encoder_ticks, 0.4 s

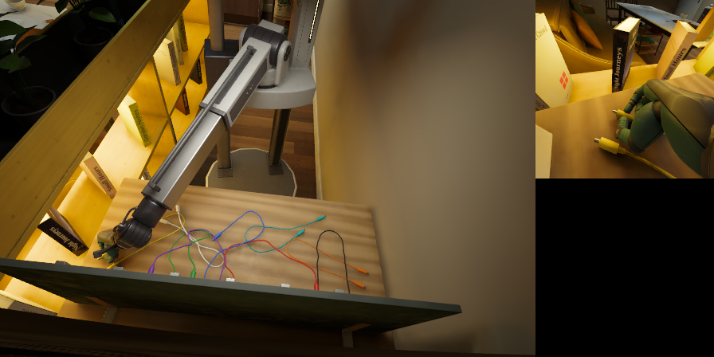R joints 34 75 297 -43 -68 134, 658 -564 -2, 35 -33 -88, -80 -60 -9, 0, tips 18 36 104, 19 56 103, 7 34 82, -8 30 74, -17 31 66. Torso joints 705. Base. Camera 1011 -161 899, -57 15 -81, 12 99 9
2437,2896,297,1564,1278,3573,0,18,36,104,19,56,103,7,34,82,-8,30,74,-17,31,66,705,0,0,2048

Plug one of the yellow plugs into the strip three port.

2435,2932,282,1568,1256,3548,0,20,51,94,23,43,93,7,32,75,-8,29,68,-16,30,59,705,0,0,2048
